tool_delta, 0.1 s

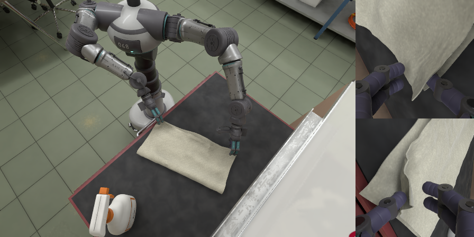R -67 668 302, 44 61 -66, 34 -79 -51, 13, tips 0 -13 96, 8 12 96, -8 12 97. L 207 675 184, -3 76 -64, 4 65 76, 17, tips 0 15 96, 8 -14 97, -8 -14 97. Camera 1609, 1 91 42, 100 -1 0

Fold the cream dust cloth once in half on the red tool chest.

R501501496500500500505t500496500i500504500m500504500 L500501497500500500503t500502500i500498500m500498500
